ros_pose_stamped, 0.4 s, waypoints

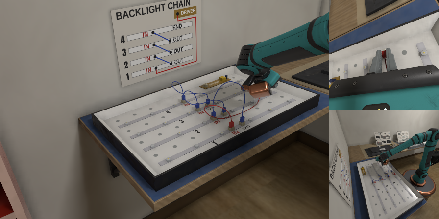R 505 -562 62, -20 -73 -65, -89 41 -19, 12. Camera 276 534 554, 49 -72 -48, -84 -53 -7
pose: {position: {x: 0.5051, y: -0.5619, z: 0.0623}, orientation: {x: 0.457, y: -0.786, z: 0.293, w: 0.295}}
gripper: {position: 0.0118}

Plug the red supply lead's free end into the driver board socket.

pose: {position: {x: 0.5573, y: -0.5496, z: 0.0720}, orientation: {x: 0.328, y: -0.856, z: 0.379, w: 0.122}}
gripper: {position: 0.0000}
